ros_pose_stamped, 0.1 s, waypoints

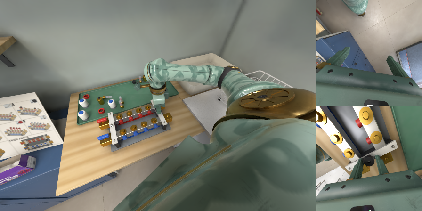R 359 -276 988, -1 -1 -100, 81 -58 0, 37. L 204 463 1123, 0 1 -100, -50 87 0, 110. Base. Head -42 50. Camera 110 -51 1410, 48 -43 -77, -67 -74 0
right_pose: {position: {x: 0.3591, y: -0.2758, z: 0.9884}, orientation: {x: 0.890, y: 0.457, z: -0.009, w: 0.003}}
right_gripper: {position: 0.0370}
left_pose: {position: {x: 0.2042, y: 0.4630, z: 1.1227}, orientation: {x: -0.259, y: 0.966, z: 0.003, w: 0.003}}
left_gripper: {position: 0.1100}
base: {forward: 0.0000, left: 0.0000, turn_left: 0.000}
head: {pan: -0.732, tilt: 0.872}

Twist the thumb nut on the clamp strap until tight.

right_pose: {position: {x: 0.3586, y: -0.2760, z: 0.9888}, orientation: {x: 0.816, y: 0.578, z: -0.010, w: 0.003}}
left_pose: {position: {x: 0.2045, y: 0.4630, z: 1.1227}, orientation: {x: -0.254, y: 0.967, z: 0.001, w: 0.005}}
base: {forward: -0.0007, left: -0.0004, turn_left: 0.000}
head: {pan: -0.719, tilt: 0.866}
